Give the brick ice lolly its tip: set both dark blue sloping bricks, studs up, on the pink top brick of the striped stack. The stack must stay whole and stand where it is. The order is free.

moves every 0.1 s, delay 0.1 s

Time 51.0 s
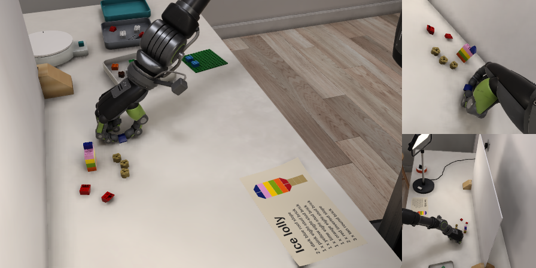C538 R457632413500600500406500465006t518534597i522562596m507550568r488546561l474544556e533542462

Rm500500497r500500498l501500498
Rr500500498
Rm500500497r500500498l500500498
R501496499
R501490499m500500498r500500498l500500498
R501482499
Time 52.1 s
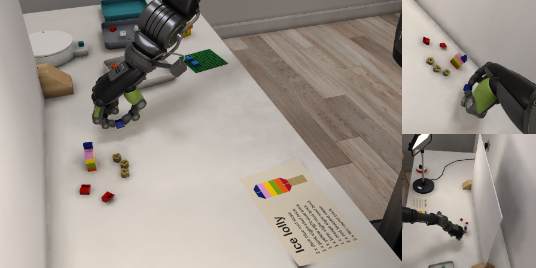C538 R457620413500600500406500466006t519534597i522562597m507550563r488546557l475544552e535536464

R487480467500511502500
R485486462500512502500
R487494467500511502500
R492501478499508502500
R496504488
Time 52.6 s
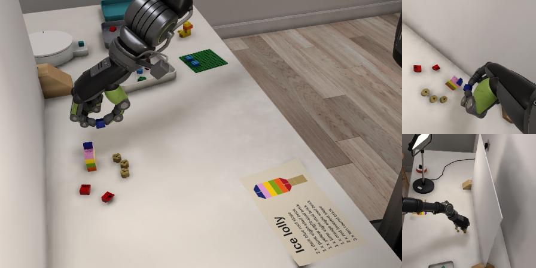C538 R451613399498600500402498482006t519534597i522562597m507550563r488546557l475544552e533537449

R499503496500502501500
hold
hold
R497504494499501501500
R494508489497502502500
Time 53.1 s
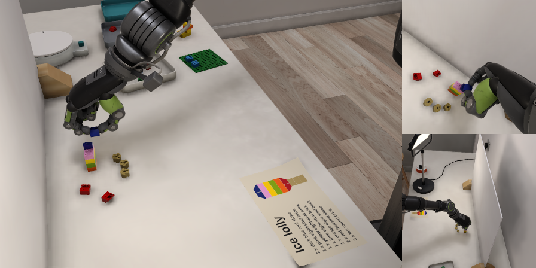C538 R450614397496600500401496485006t519534597i522562597m507550563r488546557l475544552e532538447

R493513487497502502500
R495512491498502502500
R497511495
R499508499
R500505500
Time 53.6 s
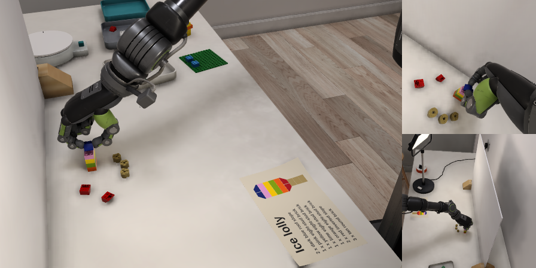C538 R447620393494600496401494488006t519534597i522562597m507550563r488546557l475544552e531544443

hold
hold
hold
R501500500
R501501501499500500500
R501502501
